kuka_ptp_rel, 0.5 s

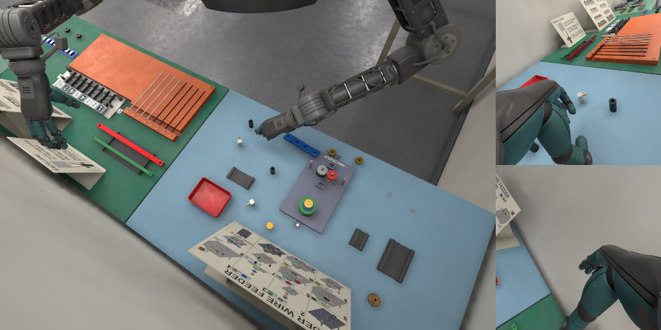R joints -30 59 47 129 66 -80 14, 405 -466 411, 0 0 -100, 100 0 0, 96, tips 15 -12 123, 21 106 124, 4 106 125, -13 107 122. L joints 16 46 -71 116 52 -42 -7, 227 29 85, -28 -11 -95, -35 94 0, 26, tips 16 -18 106, 17 -75 107, 6 -43 74, -10 -40 66. Torso joints 525. Base. Camera 751 64 974, -40 -12 -91, -6 99 -10

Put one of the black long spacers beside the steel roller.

R: PTP_REL {A1 0.01, A2 0.02, A3 -0.05, A4 0.01, A5 -0.02, A6 0.03, A7 0.06}
L: PTP_REL {A1 -6.80, A2 -11.74, A3 -3.19, A4 -4.91, A5 -16.78, A6 -1.38, A7 8.08}
L: GRIP(26.1)
